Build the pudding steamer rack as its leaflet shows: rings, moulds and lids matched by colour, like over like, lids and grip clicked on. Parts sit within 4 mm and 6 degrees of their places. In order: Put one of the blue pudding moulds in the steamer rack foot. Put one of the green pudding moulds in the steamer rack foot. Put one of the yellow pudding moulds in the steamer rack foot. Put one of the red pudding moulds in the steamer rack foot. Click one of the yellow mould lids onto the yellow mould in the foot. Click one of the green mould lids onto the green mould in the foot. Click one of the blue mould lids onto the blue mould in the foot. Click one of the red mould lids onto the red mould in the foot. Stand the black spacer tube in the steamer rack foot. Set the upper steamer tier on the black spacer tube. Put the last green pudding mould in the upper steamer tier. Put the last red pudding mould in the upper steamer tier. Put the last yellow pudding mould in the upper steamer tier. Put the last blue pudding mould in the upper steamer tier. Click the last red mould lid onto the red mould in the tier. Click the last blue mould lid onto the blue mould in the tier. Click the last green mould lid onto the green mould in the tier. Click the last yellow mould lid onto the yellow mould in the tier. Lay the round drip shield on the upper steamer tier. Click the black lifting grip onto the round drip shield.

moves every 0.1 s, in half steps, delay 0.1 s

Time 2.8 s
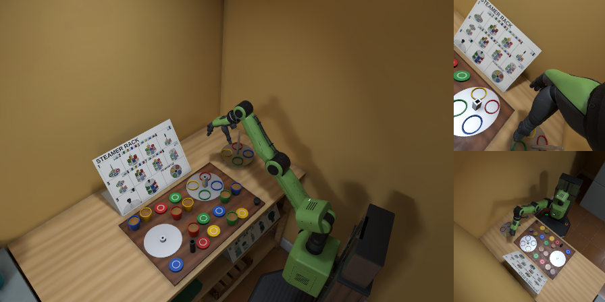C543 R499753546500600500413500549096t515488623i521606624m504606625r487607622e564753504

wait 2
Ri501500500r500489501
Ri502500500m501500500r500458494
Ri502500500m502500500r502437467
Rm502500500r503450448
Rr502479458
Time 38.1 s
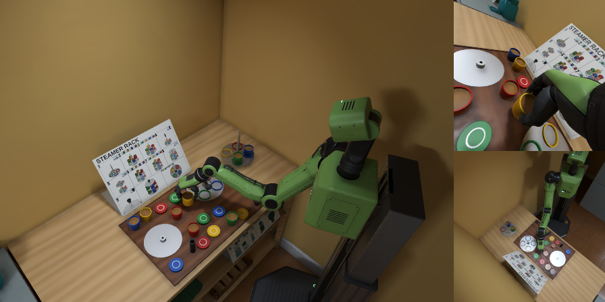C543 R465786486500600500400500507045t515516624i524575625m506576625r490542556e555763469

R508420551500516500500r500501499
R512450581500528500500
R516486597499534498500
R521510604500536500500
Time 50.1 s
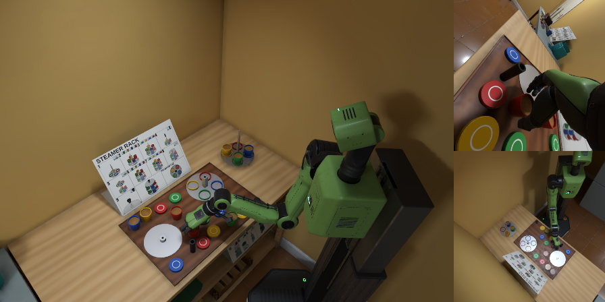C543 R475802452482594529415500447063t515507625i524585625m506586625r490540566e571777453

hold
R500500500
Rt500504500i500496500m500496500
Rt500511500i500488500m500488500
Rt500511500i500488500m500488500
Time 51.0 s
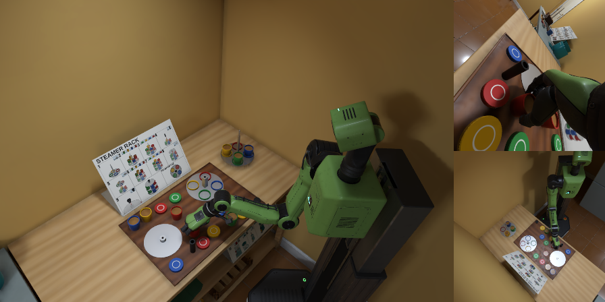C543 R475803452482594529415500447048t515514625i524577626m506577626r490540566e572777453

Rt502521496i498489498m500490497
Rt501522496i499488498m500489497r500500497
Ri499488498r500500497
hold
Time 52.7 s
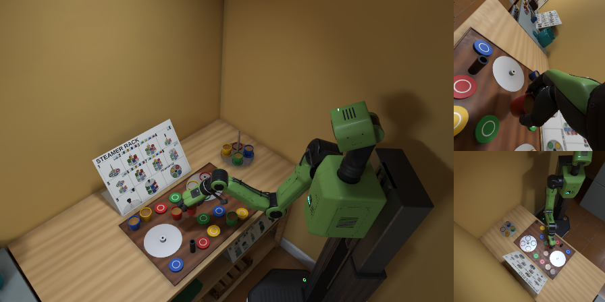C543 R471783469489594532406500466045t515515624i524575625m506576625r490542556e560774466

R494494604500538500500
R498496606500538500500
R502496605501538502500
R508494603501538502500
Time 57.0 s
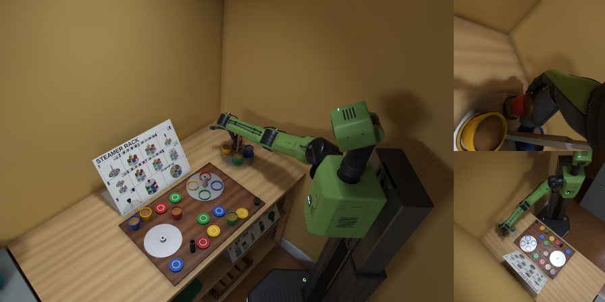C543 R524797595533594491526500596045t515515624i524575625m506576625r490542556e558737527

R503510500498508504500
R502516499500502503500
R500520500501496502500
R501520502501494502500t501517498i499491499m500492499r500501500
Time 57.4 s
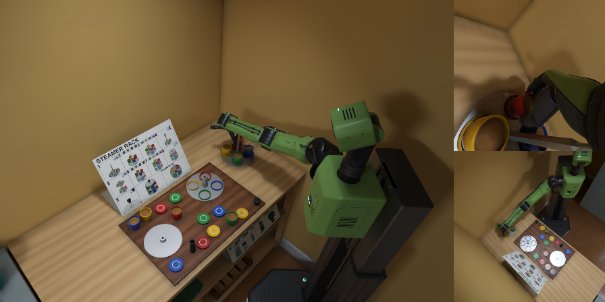C543 R524799595530595489530502595045t515515624i524575625m506576625r490542556e556736527

R500512500t500506500i500497500m500497500r500501500
Rt500499500i500501500m500501500r500499500
Rt500498500i500502500m500502500r500499500
Rt500497500i500503500m500503500
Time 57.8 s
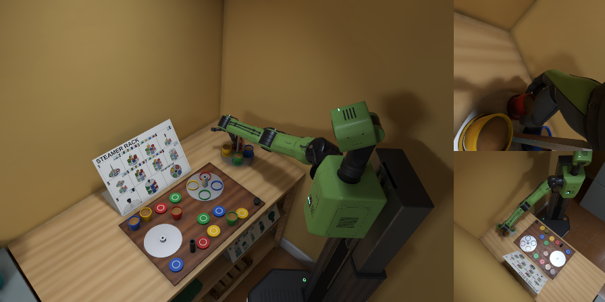C543 R524801596530595490528501596048t514514624i524577626m506577625r490542556e556737527

Rt500496500i500504500m500504500
Rt500495500i500507500m500507500r500499504
Rt500497500r500498506
Rr500498506
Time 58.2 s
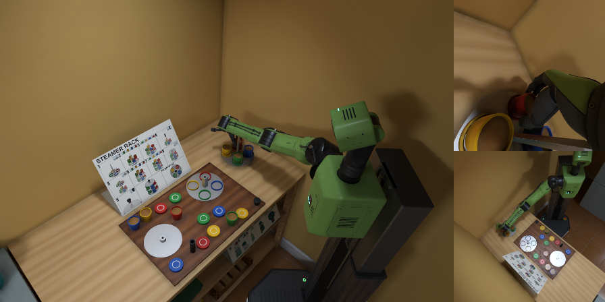C543 R524802596530595490528501596056t514510624i524581626m506581625r490542557e556737527

Rt501500500i499501500r500499506
Rr500500504
hold
hold
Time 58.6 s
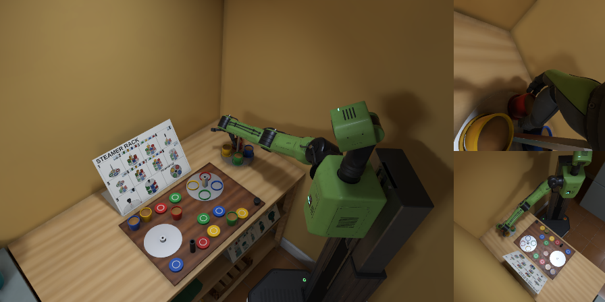C543 R524802596530595490528501596061t515509624i524585626m506585625r490540565e556737527

R500482500500506500500
R498460497500512500500
R480442482500514500500
R462438461501510502500
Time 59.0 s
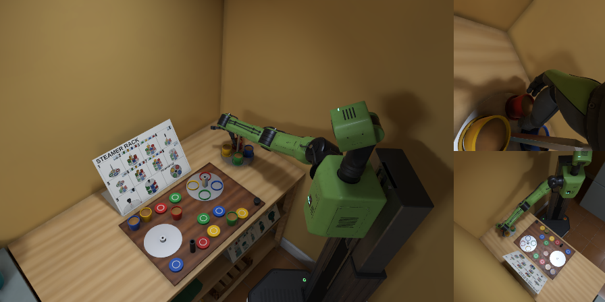C543 R524798596529595489532501595061t515509624i523585626m506585625r490540566e556736527

R441456436502498503500
R431484419501484504500
R432500413501472504500
R440502417501464504500t500499500i500501500m500501500
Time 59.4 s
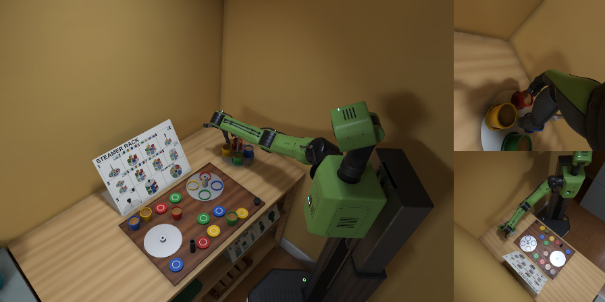C543 R513789584527596491531501595061t515509624i523585626m506585625r490540566e556739525

R448500424501462504500
R455500431498462504500
R457502435498462504500
R461502437498462504500
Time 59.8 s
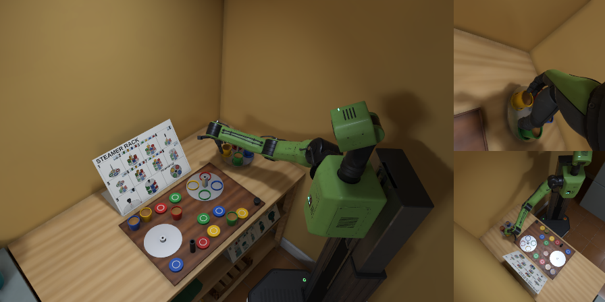C543 R502789568525597498504501600062t515508624i523585626m506586625r490540566e560747521

R466502436498462504500
R467500435498462504500
R469500434499462506500
R469502431498462504500t500499500i500501500m500501500
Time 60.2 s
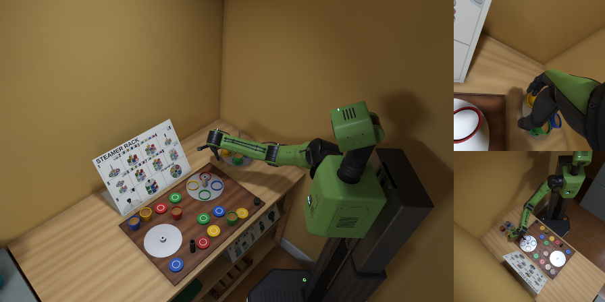C543 R495789555523597505477501597062t515508624i523586626m506586625r490540566e563753517

R470502428498462504500
R472500427498462504500
R475500422498462504500
R477502418496462505500
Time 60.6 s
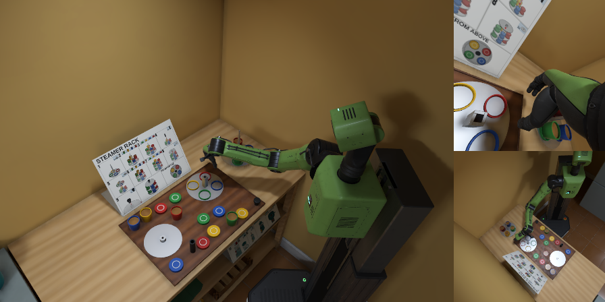C543 R489789540518598509450501587064t515507624i523586626m506586625r490540566e566758513

R479502414495462504500
R480502411495462504500t500499500i500501500m500501500
R485500407495462504500
R488500402495462504500
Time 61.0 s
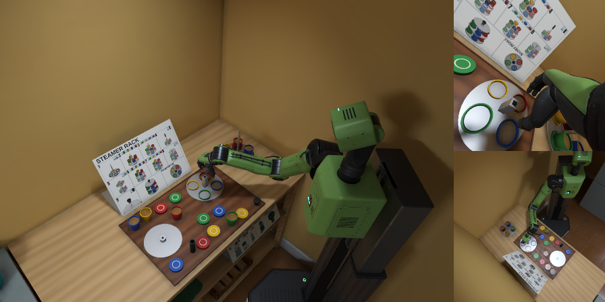C543 R485789523512599511428501570064t515507624i523587626m506587625r490540566e568764506

R493502399494462505500
R496502396494464505500t500499500
R501502393492464503500
R508502388492462503500i500501500m500501500
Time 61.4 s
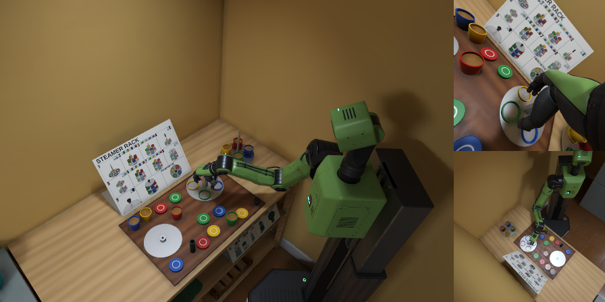C543 R484789502506599510412500548066t515507624i524587626m506587625r490540566e570770495

R514500386492462503500
R521500386492462503500t500499500
R529502387491464501500
R536504390491464501500t500499500i500501500m500501500
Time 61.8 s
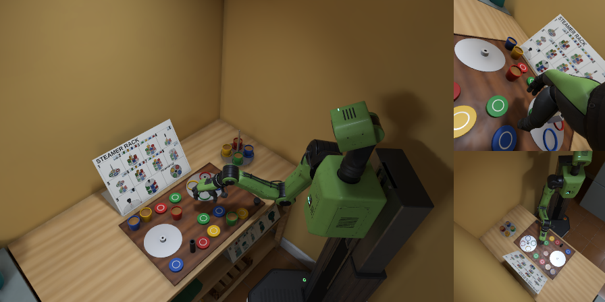C543 R487789479501600507402500522067t515506624i524588626m507588625r490540566e574776480

R540506395493466500500
R539514407492470499500
R527526438494482499500
R512536472497492500500
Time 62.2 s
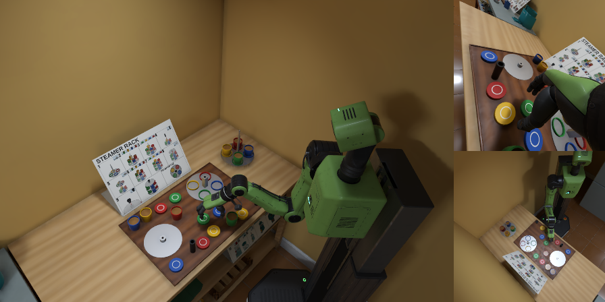C543 R495791458500600502400500497068t515505625i524589626m507589625r490540566e581779461

R503528490
hold
hold
hold
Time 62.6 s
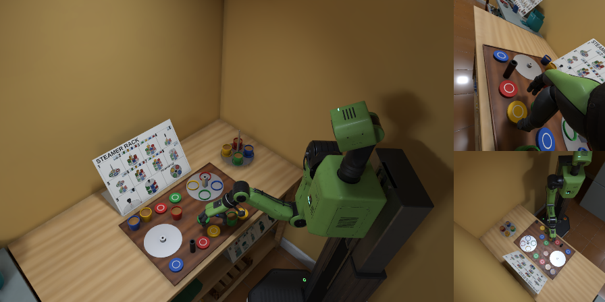C543 R496796454500600500400500494068t515505625i524589626m507589625r490540566e586780458

hold
hold
hold
R500518500
R500538500500502500500
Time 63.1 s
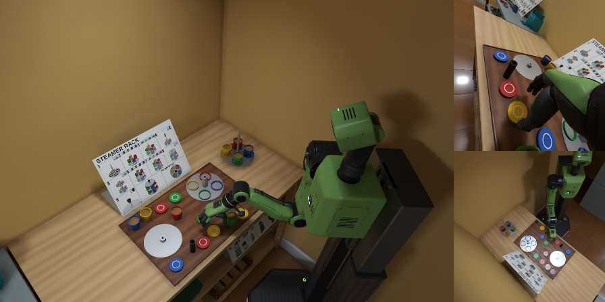C543 R496796454500600500400500494068t515505625i524589626m507589625r490540566e586780458

R501554502
R501558502500502500500
R501548502
R500534500
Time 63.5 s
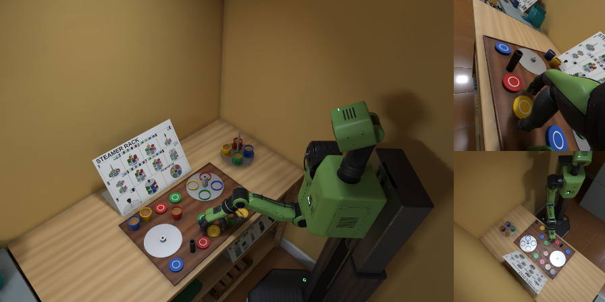C543 R496807455500600500400500495068t515505625i524589626m507589625r490540566e589780458

R500516500
hold
hold
Rt500504500i500496500m500496500
Rt500511500i500489500m500488500
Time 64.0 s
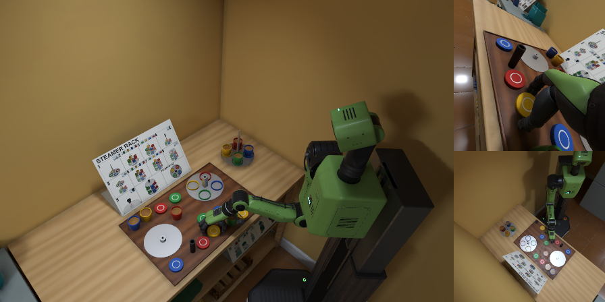C543 R496810455500600500400500495068t515505625i524589626m507589625r490540566e591780458

Rt500511500i500489500
Rt500511500i500489500m500488500
Rt500502500i500499500m499500500
Rt501509499i499497499m500498499r500500499
Rt501517498i499495499m500495499r500500497
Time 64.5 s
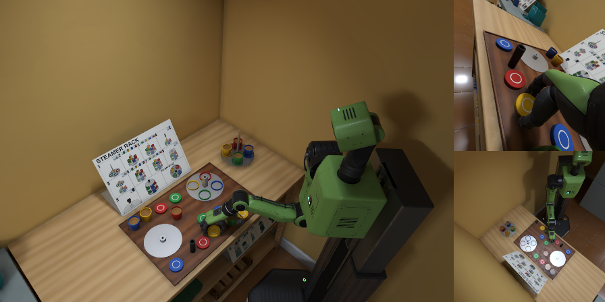C543 R496810455500600500400500495054t515511625i524580626m507580626r490540566e591780458

Rt501518497i499492499m500493498
Rt501518497i499490499m500491498r500500497
Ri499489499m500490498r500500497
hold
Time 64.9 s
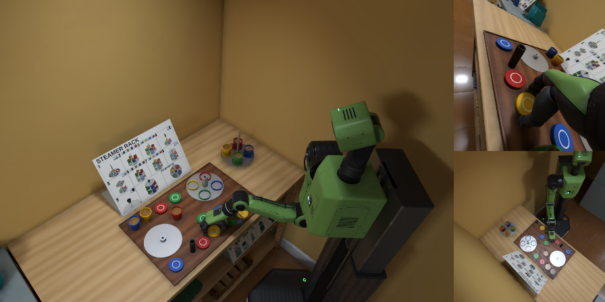C543 R496810455500600500400500495052t515513624i524581625m506581625r490540562e591780458

Rr500500497
hold
R500498500i499490499r500501497
R500482500
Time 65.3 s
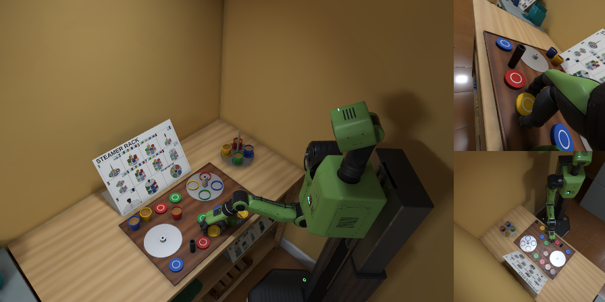C543 R496810455500600500400500495052t515513624i524580625m506580625r490540559e591780458

R495462504
R482450520500508500500t500518498r500501499
R468444541500516500500
R452446560500524500500
